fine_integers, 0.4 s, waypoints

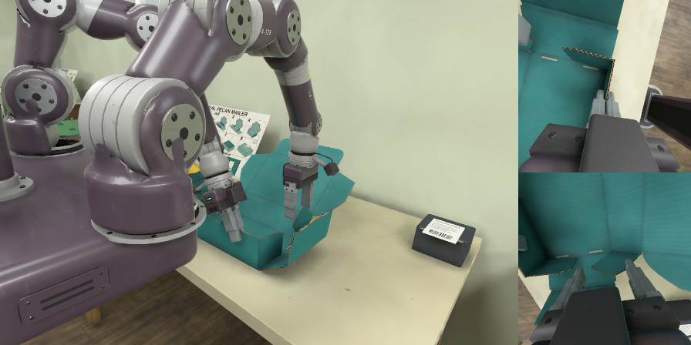R 524 -92 108, 3 0 -100, 99 10 3, 74. L 360 -36 66, 4 -45 -89, -100 -9 0, 6. Base. Camera -113 -510 451, 71 63 -32, 67 -74 5
52423,-9240,10843,20936,23145,311,7447,36017,-3602,6561,20544,-18789,4947,636,0,0,0

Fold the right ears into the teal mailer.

47420,-9112,9717,21149,23242,-2,7383,36140,-3672,6204,20555,-18754,4962,0,10,7,5
